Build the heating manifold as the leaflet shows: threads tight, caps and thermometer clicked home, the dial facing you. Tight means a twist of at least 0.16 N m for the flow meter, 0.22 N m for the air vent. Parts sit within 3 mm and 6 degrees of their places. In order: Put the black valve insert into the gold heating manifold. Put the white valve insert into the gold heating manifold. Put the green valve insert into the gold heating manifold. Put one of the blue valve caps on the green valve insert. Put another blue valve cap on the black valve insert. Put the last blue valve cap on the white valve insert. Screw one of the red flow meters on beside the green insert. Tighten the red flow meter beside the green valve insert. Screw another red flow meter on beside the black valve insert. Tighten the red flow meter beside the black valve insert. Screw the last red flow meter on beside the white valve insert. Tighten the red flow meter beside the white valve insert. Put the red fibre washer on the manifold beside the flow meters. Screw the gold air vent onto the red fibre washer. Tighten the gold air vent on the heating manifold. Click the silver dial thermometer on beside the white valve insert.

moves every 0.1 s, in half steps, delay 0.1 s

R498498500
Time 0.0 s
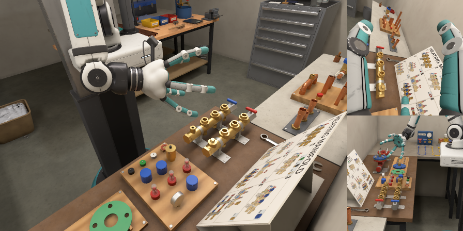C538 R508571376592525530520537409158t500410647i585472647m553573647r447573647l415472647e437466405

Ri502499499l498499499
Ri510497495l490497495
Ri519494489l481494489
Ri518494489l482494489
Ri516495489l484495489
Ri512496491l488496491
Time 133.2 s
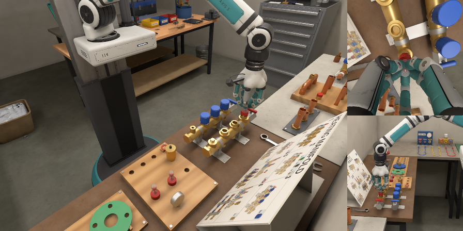C538 R562617412500600500557500582010t500487645i512496646m508511646r492511645l487496645e485499450

R498500498500606498500t499508495
R498500498500606498500t499508495
R498500498500608500500i487505492r507489493l512503493
R497500496500608500500
R495500497500606500500t499510495i486506491m490488491r507488492l513504492
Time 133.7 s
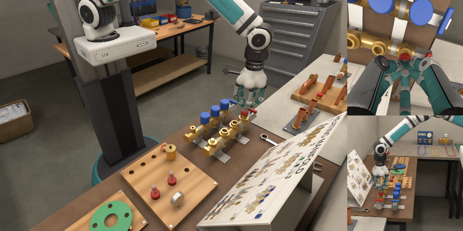C538 R563617412500600500600500497011t500486645i512496646m508510646r492511645l487496645e485499450

R496498499500606500500t499510494l514504491
R496500499500606500500i485506490r508487491
R496500499500606500500i485506491
R496498499500606500500i486506491r507488492l513504492
R496498499500606500500
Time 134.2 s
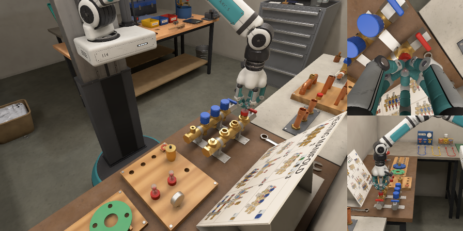C538 R563617412500600500553500415010t500487645i512496646m508510646r492511645l487496645e485499450

R496498499500606500500i485506490m490488490r508487491l514504491
R496498499500606500500
R496498499500606500500
R496498499500606500500
R496498499500604500500
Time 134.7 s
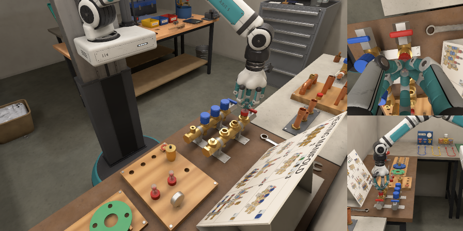C538 R563617412500600500458500409010t500486645i512496646m508510645r492511645l487495645e485499450

R496498499500604500500
R496498499498606500500
R496498499498606500500
R498498500500600500500t500508495i489505493m493491493r507491493l512504493
R498498500500582498500t500503499i496502498m498497498r502497498l504501498
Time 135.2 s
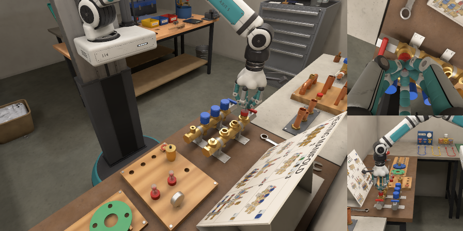C538 R562617412500600500401500486010t500486645i512496645m507510645r492511645l487495645e485499450

R498498498500556498500t500499500i500499500m500500499r499500500l500499500
R498498500500510500500i501499500m500500499l500499500
R498498500500464500500t500499500m500500499r500500499l500499500
R498498500500426500500t500499500i501500500m501500500l499499500
R498498500500404500500t500497500i503499500m502502500r499502500l497499500
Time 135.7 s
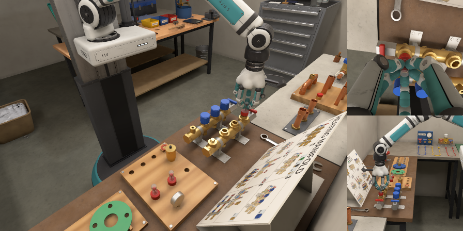C538 R562617412500600500400500498014t500485646i514495646m508512645r490512646l485494646e485499450

R496498501500396500500t500497500m502503500r498503500l497500499
R496498501500396500500m501502500
R496498501500396500500t500498500i503499500m502503500r499502500l499500500
R498498500500396500500t500498501i503499501m502502501r499502501l498500501
R498498500500396500500i503499501m502502501
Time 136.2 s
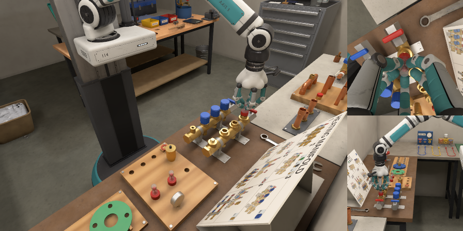C538 R562617412500600500446500416021t500481646i517494646m511515645r488515646l482494645e485500450

R498498500500394500500l498500501
R496496501500394500500t500499500m501501501
R496496501500396500500i501500500r500501500
R498498500500396500500
R498498500500396500500
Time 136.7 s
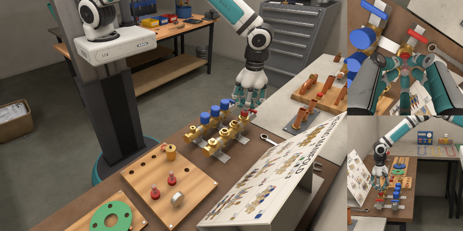C538 R562617412500600499540500409025t500479646i519493647m512517647r488516646l480494646e485499450

R496498501500396500500
R496498501500396500500
R498498500500394500500
R498496500500394500500
R496496501500396500500
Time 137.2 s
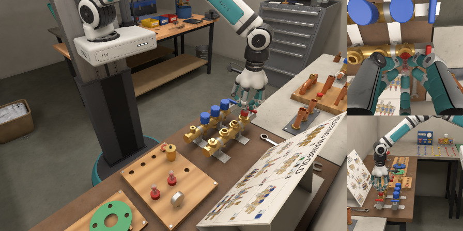C538 R563617412500600500599500484026t500479646i520493647m512517647r488517646l480494646e485499450

R496498501500396500500
R498498500500396500500
R498498500500396500500
R498498500500396500500
R496498501500396500500
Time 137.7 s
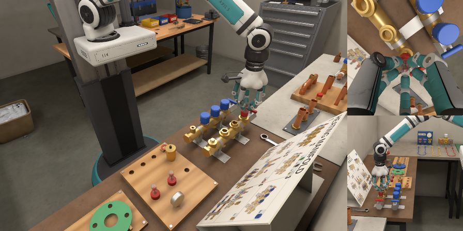C538 R563617412500600500568500574026t500479646i520493647m512517647r488517646l480494646e485499450

R496496501500394500500
R496496501500394500500
R498498500500396500500
R498498500500396500500
R498498500500396500500m499499500
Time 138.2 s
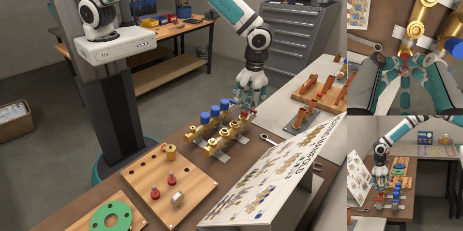C538 R563617412500600500475500597026t500479646i520493647m512517647r488517646l480494646e485500450

R496498501500410500500t500504500i496502500m497496500r502497500l503501500
R496498501500432498500l504501500
R496496501500458498500t500505500i495502500m497496499r502496500
Rt500504500i496501500r503496500l504501500
R498498500t500502499i496501498m497496498r502497498l503501498
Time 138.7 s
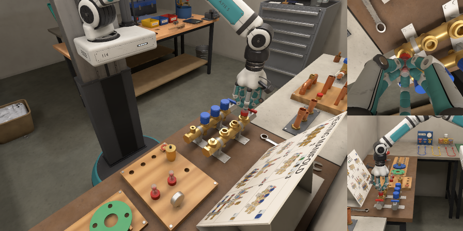C538 R562617412500600500422500563017t500484646i516495647m510513647r490514646l484495646e485499450

Rt500506497i490503495m493491495r506492495l509503495
Rt500511494i485505491m489486491r509487491l515505492
R498496498500516500500t500511494i484505490m489485490r510486491l516505491
R498496500500540500500m489486489
R498496500500568500500
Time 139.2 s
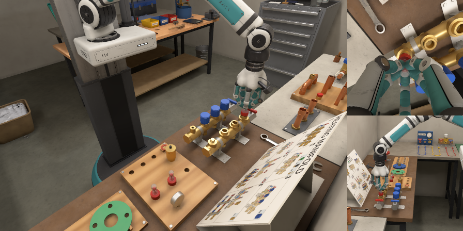C538 R562617412500600500428500570010t500487645i512496645m508510646r492511645l487496645e485500450

R498496498500590500500i486505491m490487490r508488491l514504492
R498496498500600498500t500509495
R498496498498604498500
R498496498500606500500i487506492m490488491r507489492l513503492
R498496498500606500500
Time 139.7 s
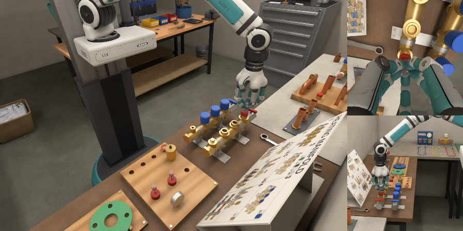C538 R562617412500600500508500600010t500487645i512495645m508510646r493511645l487496645e485499450

R498496498500604500500
R498496498500604500500m489488491r506488492l513502493
R498496498500606500500
R498496498500606500500r506489493
R498496498500604500500
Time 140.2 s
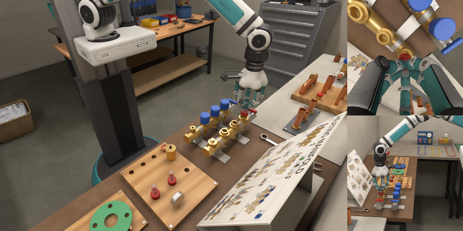C538 R562617412500600500588500548010t500486645i512496646m508510646r493511645l487496645e485500450

R498496498498604500500
R498496498498604500500
R498496498500606498500
R498496498500606498500t500508495i488506492m489489491r505490493l512502493
R496496499500604500500
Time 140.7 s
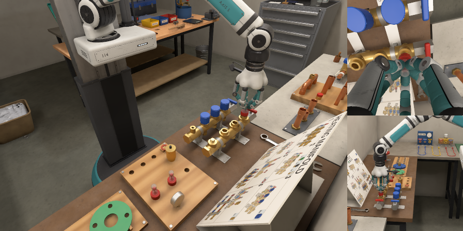C538 R563617412500600500588500453010t500486646i512495646m508510646r492511645l487496645e485500450

R496496499500604500500
R496496499500606500500
R496496499500606500500t500510494i486507490m488487489r507488492l515503491
R496496499500604500500
R496496499498604500500t500511494
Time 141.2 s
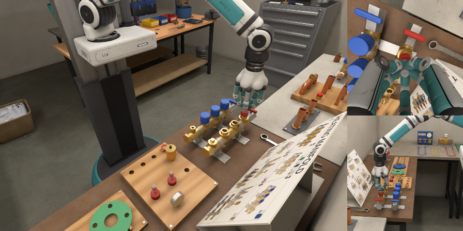C538 R563617412500600500509500400010t500486645i512495645m508510646r492511645l487495645e485500450

R496496501498604500500
R496496501500604498500r507488492
R498496500500606498500
R498496500500606500500
R498496500500604500500
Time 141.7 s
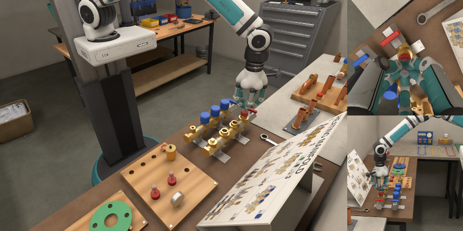C538 R563617412500600500421500438010t500486645i512496645m508510646r492511645l487496645e485500450

R498496500500604500500
R498496500500596500500t500506497i492504495m493492494r504493496l509501495
R498496500500576498500t500501500i499500500m499499500r500499500l501500500
R498496500498540498500t500499500i501500500m501500500r500501500l499500500
R498496500498492500500m500500499
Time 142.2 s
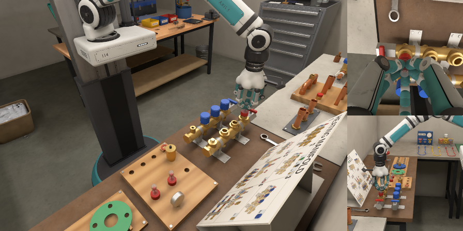C538 R562617412500600500401500516012t500486646i513495646m509511647r491512646l486496646e485500450

R498498500500448500500t500499499i501500499m500500499r500500499l500499499
R496498501500416500500m500501499r499500499l499499499
R496498499500400500500t500496500i503498500m502502499r498502499l497498500
R496498501500396500500t500497500r498503499l496499500
R496498501500396500500r499502500l498500500
